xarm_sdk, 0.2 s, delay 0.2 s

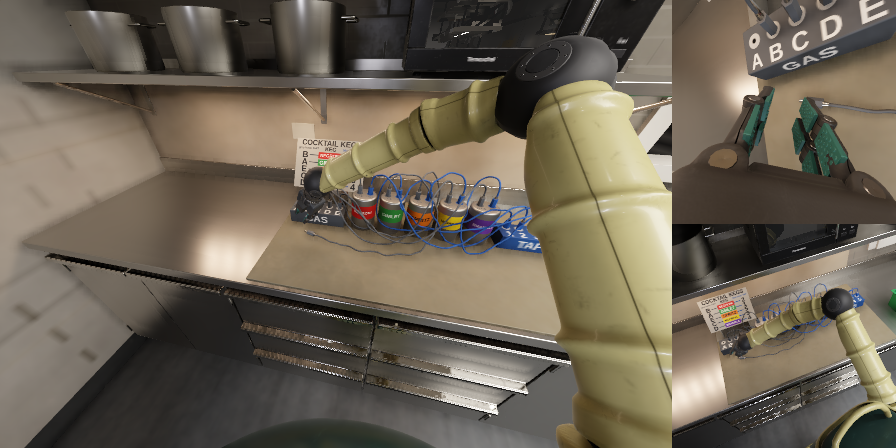R 822 219 130, 47 35 -81, -44 -70 -56, 36. Base. Camera 137 11 603, 80 10 -60, 13 -99 0
arm.set_servo_cartesian([822.4, 218.5, 130.4, -145.0, -10.0, -39.4])
arm.set_gripper_position(275)
base.move(0.0, 0.0, 0.0)

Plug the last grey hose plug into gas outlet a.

arm.set_servo_cartesian([823.4, 211.6, 125.1, -152.1, -3.6, -53.1])
